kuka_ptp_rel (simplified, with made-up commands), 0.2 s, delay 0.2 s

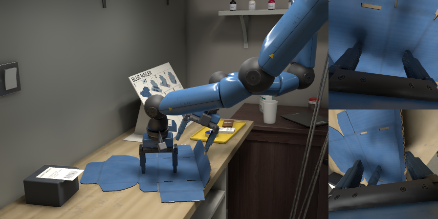R joints -26 -6 103 -9 -75 -67, 458 -70 79, 42 3 -91, -91 -6 -42, 94. L joints -18 30 47 12 -72 -71, 567 13 17, 2 -21 -98, 100 7 0, 92. Torso joints 816. Base. Camera 426 1293 541, 9 -97 -25, -100 -8 -3

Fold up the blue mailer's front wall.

R: PTP_REL {A1 1.52, A2 4.67, A3 -6.98, A4 1.52, A5 -0.60, A6 -1.09}
L: PTP_REL {A1 0.02, A2 -0.28, A3 0.76, A4 -0.17, A5 -0.31, A6 0.72}
L: GRIP(94.0)
